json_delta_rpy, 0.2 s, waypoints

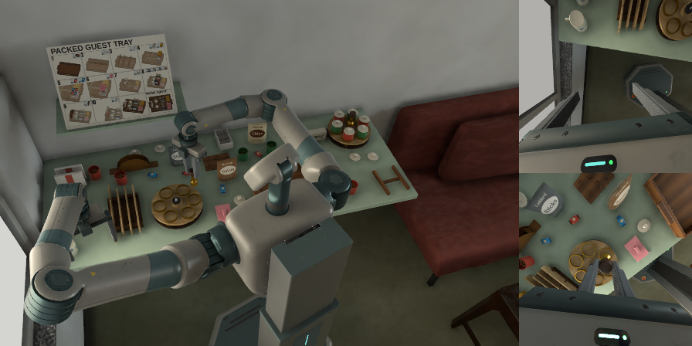R 541 51 198, -1 -1 -100, -92 -38 1, 31. L 345 495 290, 0 0 -100, 0 -100 0, 128. Base. Camera -576 509 1558, 54 -38 -75, -54 -84 4

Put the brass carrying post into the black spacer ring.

{"right": {"position": {"x": 7.9, "y": 62.7, "z": -7.6}, "rotation": {"roll": 0.4, "pitch": -0.5, "yaw": 0.0}, "grip": 0.15}, "left": {"position": {"x": -0.1, "y": 0.1, "z": 0.0}, "rotation": {"roll": 0.0, "pitch": -0.1, "yaw": 0.0}}, "base": {"forward": 0.0, "left": -0.1, "turn_left": 0.0}}
